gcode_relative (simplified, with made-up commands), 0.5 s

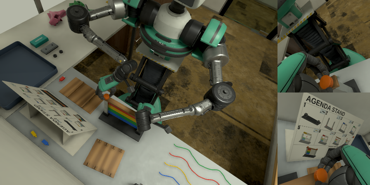R 426 -109 229, 1 0 -100, 71 -70 1, 22, tips 14 27 124, 24 64 125, 6 64 125, -10 42 56, -22 42 51. L 425 121 228, 0 0 -100, 99 14 0, 22, tips 16 -28 124, 24 -65 125, 6 -65 125, -10 -43 56, -22 -42 51. Base. Camera 786 142 990, -52 -13 -84, -48 87 16

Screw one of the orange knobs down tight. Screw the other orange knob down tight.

T1 G91 G1 X-0.4 Y-0.3 Z0.0 A0.2 B0.2 C8.2 S25.2
T1 M100 (thumb) -1.9 -17.0 4.2
T1 M100 (index) 1.3 8.5 1.9
T1 M100 (middle) 0.6 10.8 3.2
T1 M100 (ring) 0.4 -0.3 -0.5
T2 G91 G1 X-0.3 Y0.6 Z-0.8 A-0.1 B0.1 C7.9 S24.6
T2 M100 (thumb) 0.4 16.3 4.1
T2 M100 (index) 1.2 -9.0 2.2
T2 M100 (middle) 0.1 -8.2 2.9
